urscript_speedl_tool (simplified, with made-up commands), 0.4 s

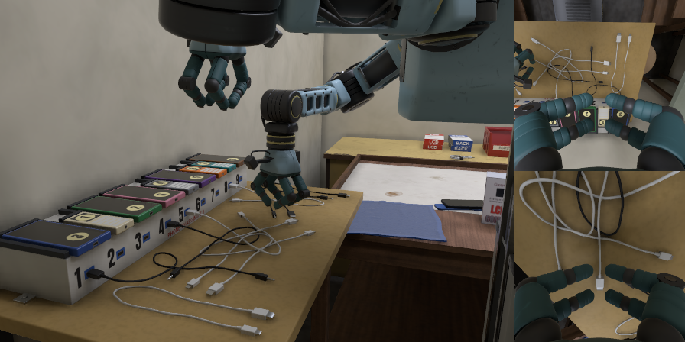R 45 308 891, -2 100 -2, -64 0 77, 12, tips 19 -14 109, 19 14 109, -19 15 109, -19 -14 109. L -61 73 650, -7 100 3, -36 0 -93, 13, tips 19 15 109, 19 -15 109, -19 -14 109, -19 15 109. Base. Camera 1199, 0 24 97, 100 1 0

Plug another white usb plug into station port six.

right: speedl(in_tool([0.000, -0.001, 0.029, 0.00, 0.00, 0.00]), a=5)
right: rq_move(226)
right: set_thumb([0.000, 0.000, 0.000])
right: set_index([0.000, 0.000, 0.000])
right: set_middle([0.000, 0.000, 0.000])
right: set_ring([0.000, 0.000, 0.000])
left: speedl(in_tool([0.000, 0.001, 0.000, 0.00, 0.00, 0.00]), a=5)
left: rq_move(225)
left: set_thumb([0.000, 0.000, 0.000])
left: set_index([0.000, 0.000, 0.000])
left: set_middle([0.000, 0.000, 0.000])
left: set_ring([0.000, 0.000, 0.000])
set_base([0.000, 0.000, 0.000])
